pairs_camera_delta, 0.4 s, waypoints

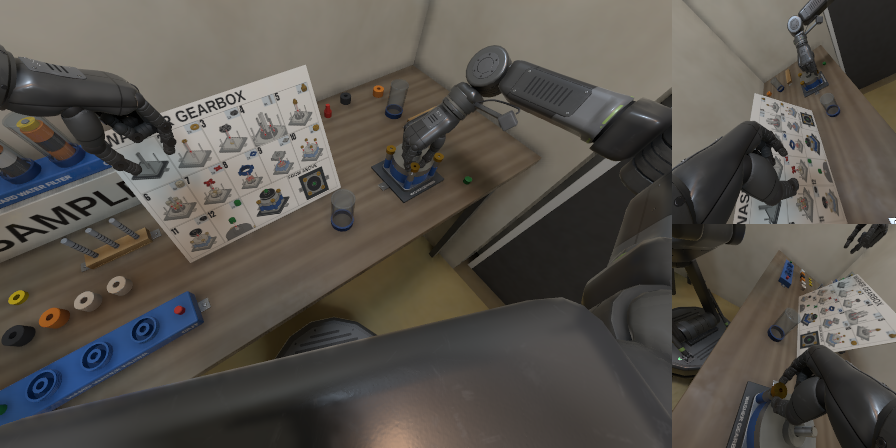R 192 -143 615, -1 50 87, -95 28 -17, 10, tips 15 29 124, 15 63 126, 6 44 66, -10 41 59, -22 41 54. L -263 -96 357, 0 49 87, -67 65 -37, 21, tips 15 -21 125, 15 -72 126, 6 -43 74, -10 -40 66, -21 -39 60. Base. Head -12 59. Camera 567, 1 -49 -87

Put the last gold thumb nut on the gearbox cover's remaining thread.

R: position x=+0 y=+2 z=+4 rotation rx=+0.1 ry=+0.3 rz=+0.3 grip=-10 thumb thumb_x=+0 thumb_y=+6 thumb_z=-1 index index_x=+1 index_y=-6 index_z=-1 middle middle_x=+0 middle_y=+0 middle_z=+0 ring ring_x=+0 ring_y=+0 ring_z=+0 little little_x=+1 little_y=-1 little_z=+1 | L: position x=+0 y=+0 z=+0 rotation rx=+0.0 ry=+0.1 rz=+0.0 thumb thumb_x=+0 thumb_y=+0 thumb_z=+0 index index_x=+0 index_y=+0 index_z=+0 middle middle_x=+0 middle_y=+0 middle_z=+0 little little_x=+0 little_y=+0 little_z=+1 | base forward=+0 left=+0 turn_left=+0.0 | head pan=+0.0 tilt=-0.3
